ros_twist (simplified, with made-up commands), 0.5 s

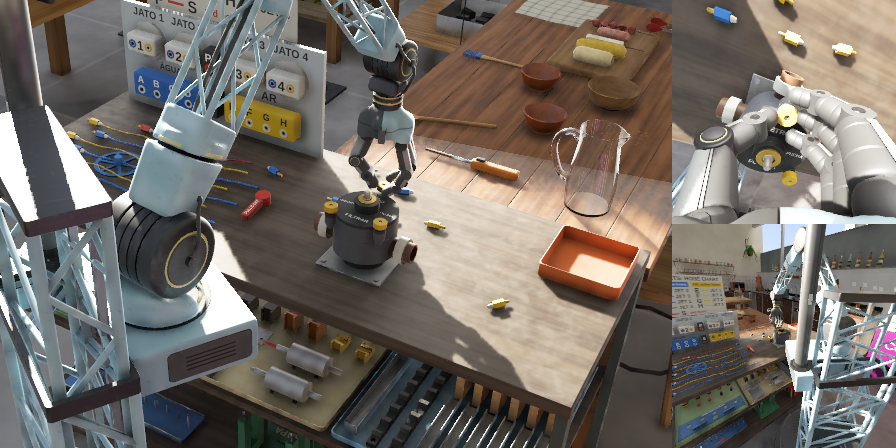R 642 257 973, 0 -1 -100, 76 -65 1, 22, tips 0 -19 174, 30 14 175, 0 26 179, -30 13 175. Base. Camera -321 -1158 2010, 43 71 -56, 87 -50 4

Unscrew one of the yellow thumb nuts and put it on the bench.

twist: {linear: {x: -0.001, y: -0.003, z: 0.001}, angular: {x: 0.00, y: 0.00, z: 1.80}}
gripper: {position: 0.007}
thumb: {thumb_x: 0.000, thumb_y: 0.007, thumb_z: 0.000}
index: {index_x: 0.000, index_y: -0.002, index_z: 0.000}
middle: {middle_x: 0.000, middle_y: -0.004, middle_z: 0.001}
ring: {ring_x: 0.000, ring_y: -0.002, ring_z: 0.000}
cmd_vel: {linear: {x: 0.000, y: 0.000}, angular: {z: 0.000}}
